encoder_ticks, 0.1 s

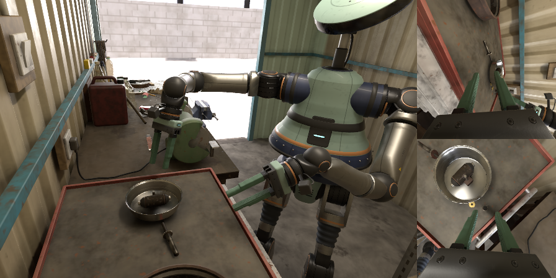R joints 87 66 -79 90 -101 81 27, 527 -408 72, 33 -3 -94, -7 -100 1, 40. L joints 42 -4 -40 86 -152 55 82, 572 -142 72, 59 -69 -42, 20 -38 90, 35. Torso joints 383. Camera 1062 21 473, -81 -40 -42, -47 88 5
3037,2805,1152,3074,903,2974,2357,40,2527,2000,1597,3023,323,2670,2987,35,383

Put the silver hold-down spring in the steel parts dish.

3034,2814,1153,3077,911,2971,2336,40,2527,2000,1597,3023,323,2670,2987,35,383
